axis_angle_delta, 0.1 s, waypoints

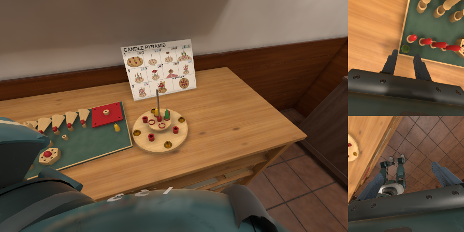R 387 -286 535, 0 0 -100, 0 -100 0, 110. L -12 710 87, 24 24 -94, 71 -71 0, 36. Base. Head 23 46. Camera 103 31 557, 64 27 -72, 39 -92 0

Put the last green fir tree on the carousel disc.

right position: 0.0 0.1 0.0
left position: 0.4 0.3 -1.9
base: 0.0 0.0 0.0
head: -0.2 -0.1
